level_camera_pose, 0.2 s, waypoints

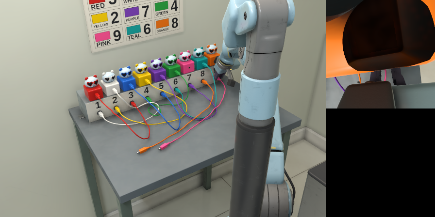R 196 627 1258, -24 86 44, 88 0 48, 17. Base. Camera 666, -3 52 85, 100 5 0
R549657565476586544588500548017 B500500500

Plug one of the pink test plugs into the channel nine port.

R549657564476586544588500548026
